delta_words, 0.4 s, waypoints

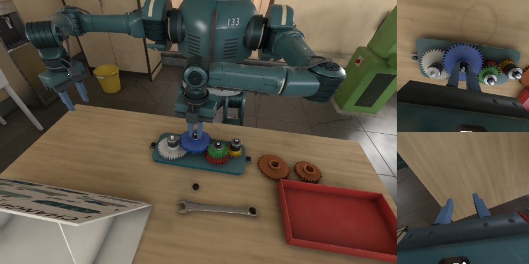R -387 381 525, 0 100 1, -40 1 -92, 46. L 3 427 437, 0 100 0, 96 0 -27, 16. Base. Camera 502, 2 69 72, 100 -3 0

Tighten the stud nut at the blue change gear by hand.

R right 0 L right 0 cw 3 close 7 B500500500
